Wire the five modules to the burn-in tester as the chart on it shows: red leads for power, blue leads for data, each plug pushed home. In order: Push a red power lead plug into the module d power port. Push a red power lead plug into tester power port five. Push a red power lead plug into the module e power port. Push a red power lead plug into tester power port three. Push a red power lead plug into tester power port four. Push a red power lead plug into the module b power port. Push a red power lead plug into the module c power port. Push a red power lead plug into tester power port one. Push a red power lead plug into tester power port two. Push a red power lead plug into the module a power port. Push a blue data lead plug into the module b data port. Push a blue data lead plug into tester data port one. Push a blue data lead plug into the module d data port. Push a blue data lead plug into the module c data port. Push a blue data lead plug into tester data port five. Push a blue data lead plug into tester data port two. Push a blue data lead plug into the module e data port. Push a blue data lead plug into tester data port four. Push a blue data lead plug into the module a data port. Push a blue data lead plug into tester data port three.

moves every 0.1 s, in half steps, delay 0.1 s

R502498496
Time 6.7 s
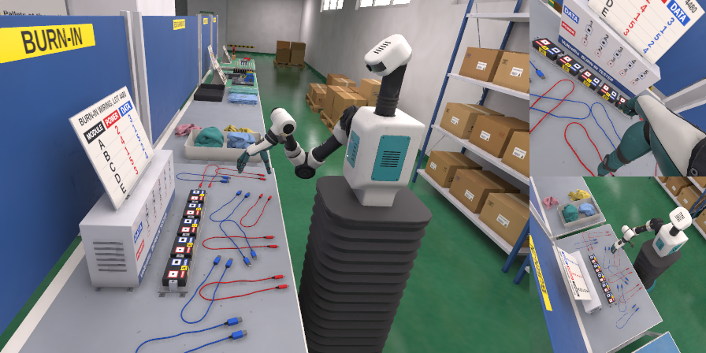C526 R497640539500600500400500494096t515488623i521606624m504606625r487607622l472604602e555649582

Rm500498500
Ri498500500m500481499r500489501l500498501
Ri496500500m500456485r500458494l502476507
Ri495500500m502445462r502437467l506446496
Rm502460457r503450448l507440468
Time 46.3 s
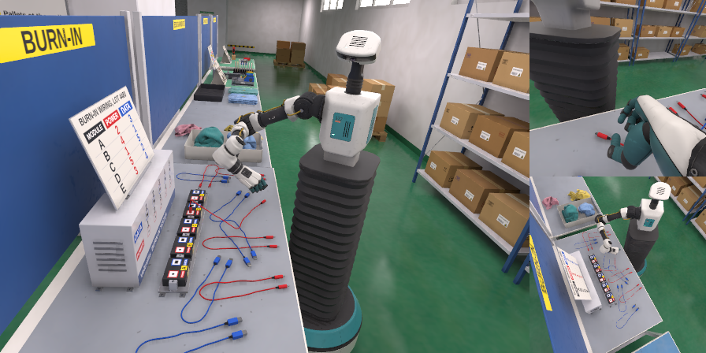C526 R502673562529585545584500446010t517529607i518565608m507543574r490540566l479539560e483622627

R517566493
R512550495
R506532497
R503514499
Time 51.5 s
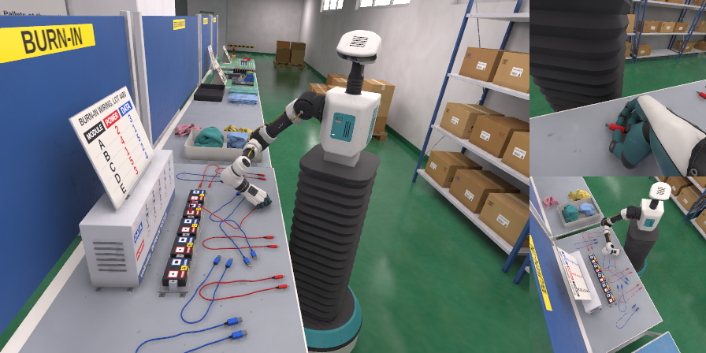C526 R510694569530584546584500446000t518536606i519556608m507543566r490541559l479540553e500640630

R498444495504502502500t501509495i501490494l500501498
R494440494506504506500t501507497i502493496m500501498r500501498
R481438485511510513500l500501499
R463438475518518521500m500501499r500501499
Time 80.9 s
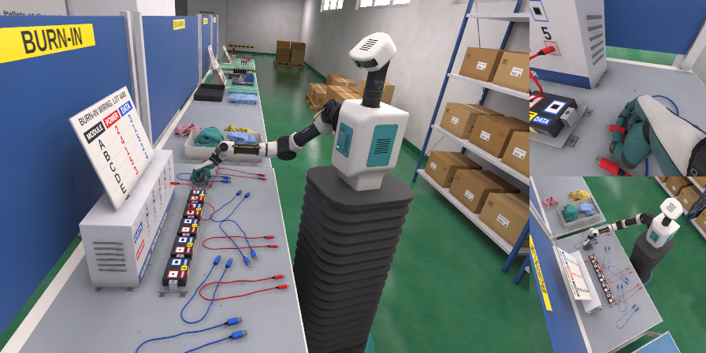C526 R430691597499584446400500502000t517535606i519556609m506545563r490543556l478542551e535640614

R501418498498490499500t501508496i501491495
R498402499498484499500i501491495
R498390495497476501500t501510495i500490494
R500382491496472503500t502512494i503489493m500499501
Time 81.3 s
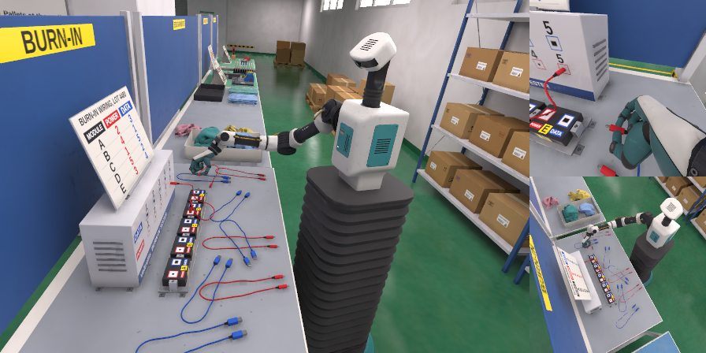C526 R430678597503584445400500496001t517535606i518556609m506546562r490543556l478542551e534636618

R508380486495468504500t502513493i502487492
R515382481497466505500t502515492i503485491
R520384477498462508500t502513493i503487492
R524388472497460510500t503515492i503485491
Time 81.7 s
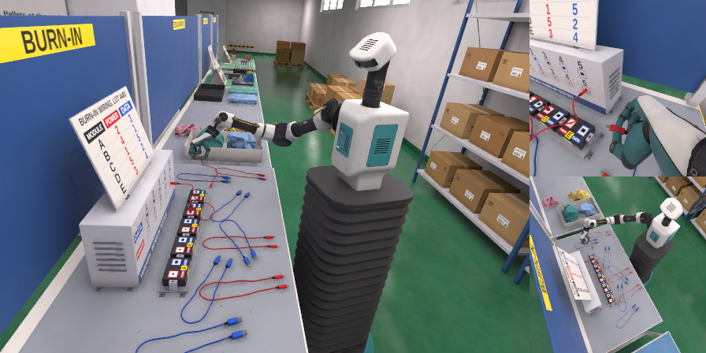C526 R432653594513583446404497473000t517535606i519556609m506545563r490543556l478542551e527624622

R528392465497458514500t503517490i504484489
R533398461498458517500t503518489i504483488
R537402457498456517500
R542410452497456519500
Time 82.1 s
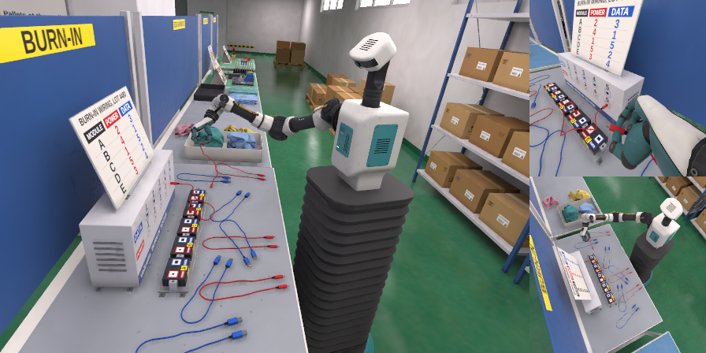C526 R437632588520584449416487447000t517535606i518556609m506545563r490543556l478542551e523618623

R545418447497454521500
R548424442497454526500
R548430437496454528500
R550438434496454528500
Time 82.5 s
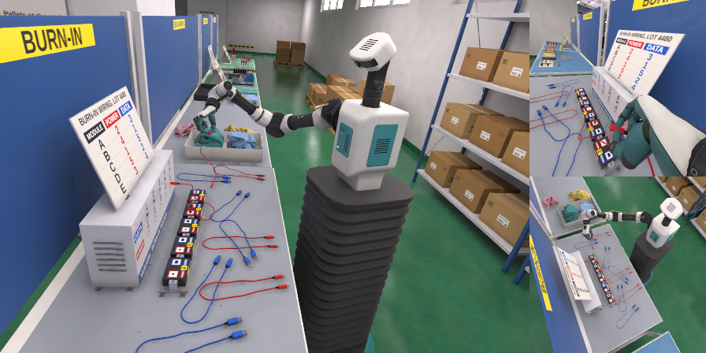C526 R446617578521586454439475425000t517535606i518556609m506545563r490543556l478542551e520615622

R552444430495454529500
R554452427494454528500t502516491i504484489
R555456425493456530500t502515492i503485490
R557460424490458531500t502513493i503487491
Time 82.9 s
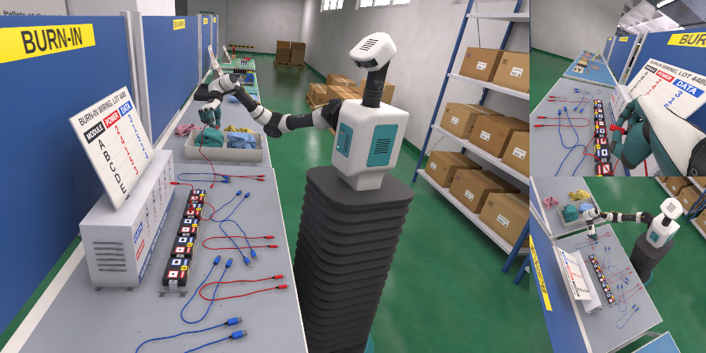C526 R454608566518589457467465412000t517535606i518556609m506545563r490543556l478542551e518616619

R558464422490460531500t501511494i502489493m500501499
R561468422488460530500t501510495i502490494
R562470420485460531500t501509495
R565472419484462530500t501510495
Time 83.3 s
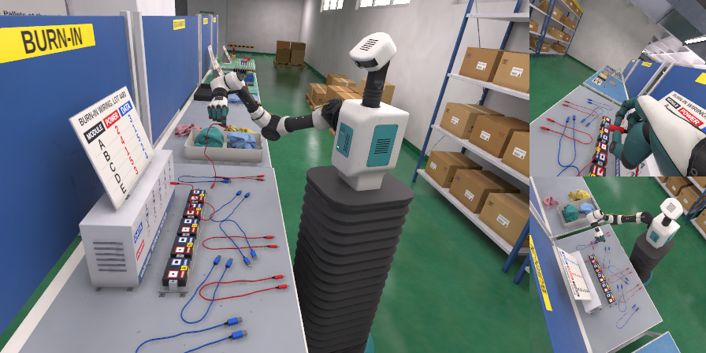C526 R466601549510589455505455411001t517535607i522555609m506546562r490543556l478542551e515619612

R568474421484464530500t502510495m500499501
R570474422482466529500t502509495i500491494
R572474426480466528500t502510495i500490494
R575474429476468528500t501509496i500491495
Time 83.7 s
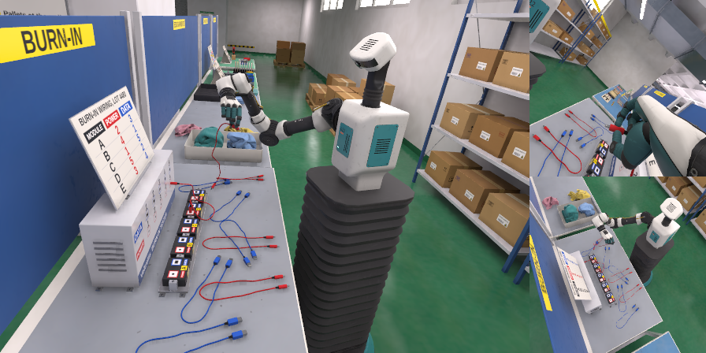C526 R477597536505585448532450420000t517535606i520556609m506545563r490543556l478542551e513622607

R579474431476468528500t501509496
R581474435475470525500t501510495i502490494
R582472438473472524500t501509496i502491495
R582472442472474521500
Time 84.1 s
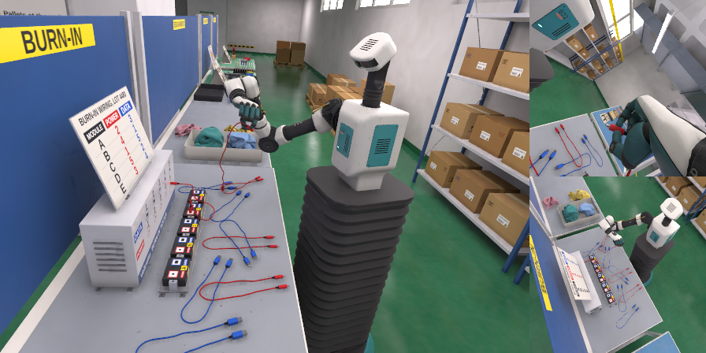C526 R494591520502575434560446441000t517535606i518555609m506545563r490543556l478542551e512629596

R577472451473476520500
R567474461478480515500
R552480471483486511500
R537486482487490507500
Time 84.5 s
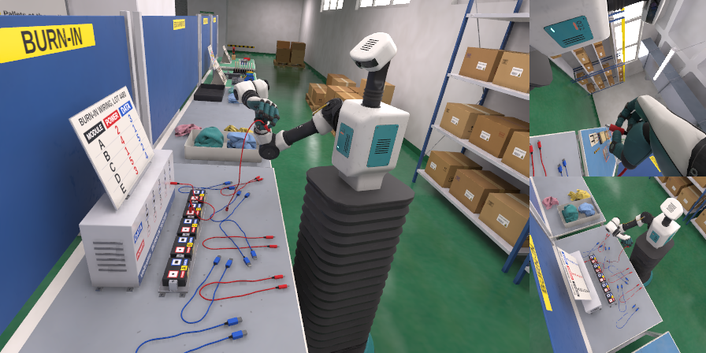C526 R507587512504565424573446458000t517535606i519556609m506545563r490543556l478542551e512632590

R523490487493494505500
hold
R505496496
hold
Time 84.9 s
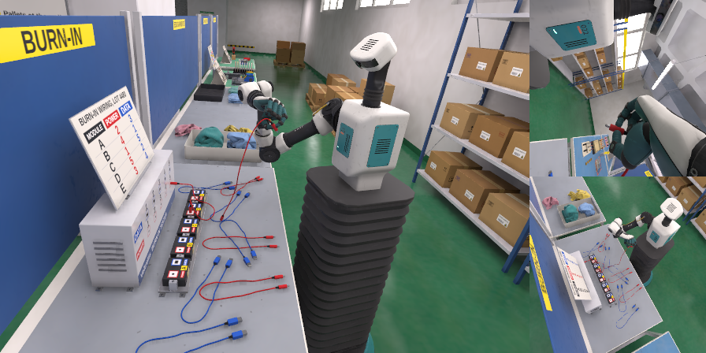C526 R511585509505560421577447465000t517535606i519556609m506545563r490543556l478542551e513634587

hold
hold
hold
hold
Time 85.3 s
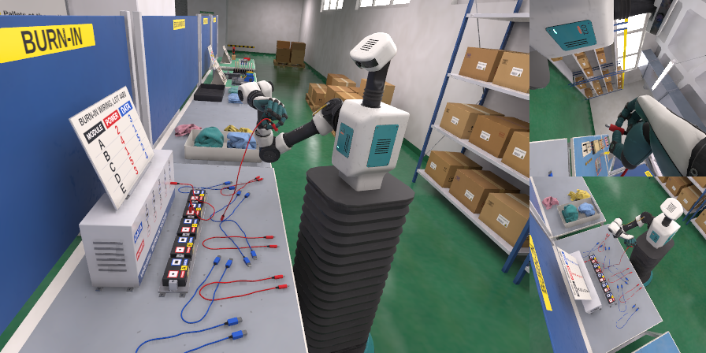C526 R511585509505561421577447465000t517535606i519556609m506545563r490543556l478542551e513634587

hold
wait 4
R499500502503506504500
R493506505503512506500
R479520514505520512500
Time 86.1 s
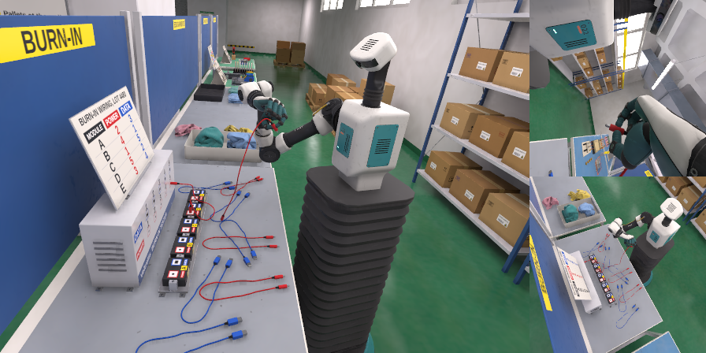C526 R511585510504561421577447463000t517535606i519556609m506545563r490543556l478542551e513634587

R464534519506526515500
R448548529509532516500
R438556534509534516500
R432560538509534516500
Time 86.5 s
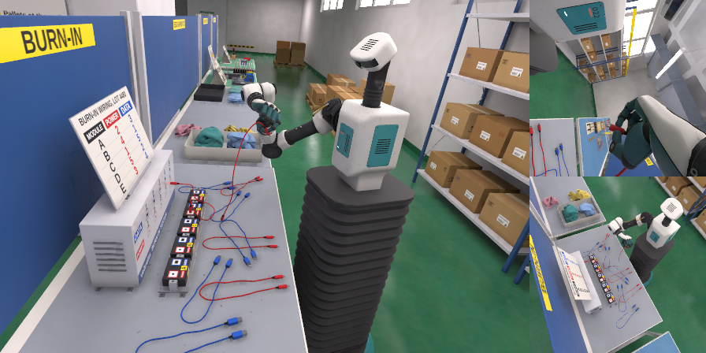C526 R503592514486564424574456449000t517535606i519556609m506545563r490543556l478542551e517633599

R429562539509532516500
R427564538511530517500
R427566538509530516500i501491494
R425568537509530516500t501510495i501490493
